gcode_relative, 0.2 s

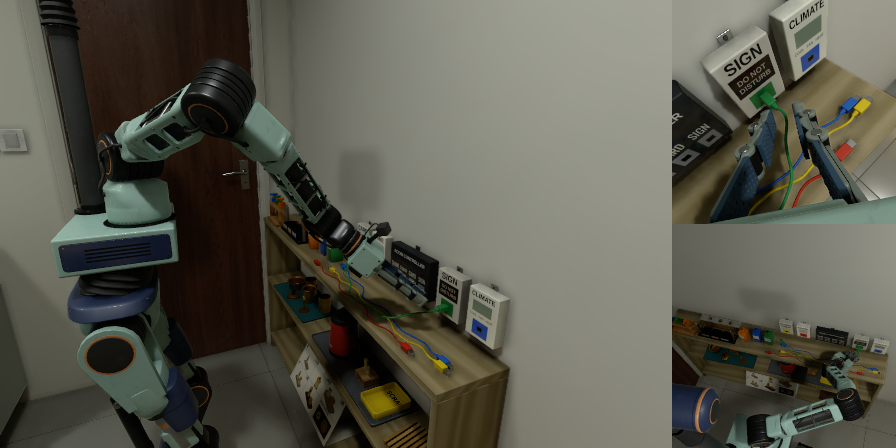R 598 -300 106, 68 -40 -62, -51 -86 0, 25. Base. Camera 113 -924 501, 39 88 -28, 91 -41 0

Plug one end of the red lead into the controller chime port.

G91 G1 X-14.2 Y7.5 Z-1.3 A0.5 B0.4 C-8.3 S24.5
